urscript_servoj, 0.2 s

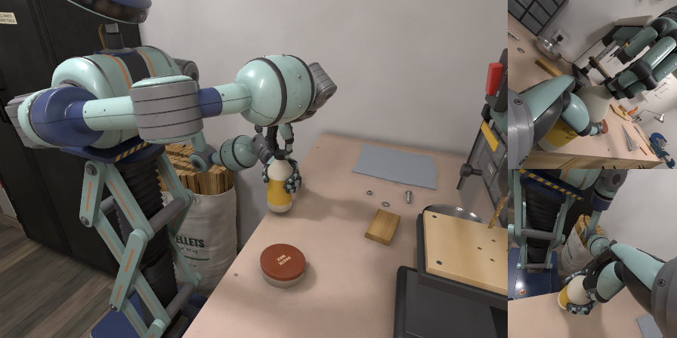R joints 103 7 -98 74 -41 82 99, 464 79 185, 2 -2 -100, -80 60 -2, 25, tips 9 25 124, 24 64 125, 7 67 125, -10 43 55. L joints -2 14 -6 126 64 -46 45, 469 57 114, 9 -99 -10, -100 -9 -3, 39, tips 15 -19 123, 20 -75 124, 4 -72 124, -12 -77 121. Torso joints 481. Camera 694 -588 529, -36 79 -49, 91 42 0
servoj([1.8049, 0.1253, -1.7021, 1.2860, -0.7164, 1.4236, 1.7233]) # right
rq_move(188) # right
set_thumb([0.009, 0.025, 0.124]) # right
set_index([0.024, 0.064, 0.125]) # right
set_middle([0.007, 0.067, 0.125]) # right
set_ring([-0.010, 0.043, 0.055]) # right
servoj([-0.0411, 0.2402, -0.1014, 2.2053, 1.1194, -0.8087, 0.7834]) # left
rq_move(150) # left
set_thumb([0.015, -0.019, 0.123]) # left
set_index([0.020, -0.075, 0.124]) # left
set_middle([0.004, -0.072, 0.124]) # left
set_ring([-0.012, -0.077, 0.121]) # left
set_torso([0.481])

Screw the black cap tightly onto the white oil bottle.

servoj([1.8051, 0.1256, -1.7013, 1.2845, -0.7150, 1.4252, 1.7221]) # right
rq_move(227) # right
set_thumb([0.022, 0.058, 0.112]) # right
set_index([0.022, 0.054, 0.122]) # right
set_middle([0.006, 0.051, 0.119]) # right
set_ring([-0.010, 0.042, 0.056]) # right
servoj([-0.0413, 0.2359, -0.1047, 2.2111, 1.0940, -0.8169, 0.7990]) # left
rq_move(190) # left
set_thumb([0.019, -0.046, 0.117]) # left
set_index([0.021, -0.059, 0.121]) # left
set_middle([0.004, -0.062, 0.121]) # left
set_ring([-0.012, -0.072, 0.120]) # left
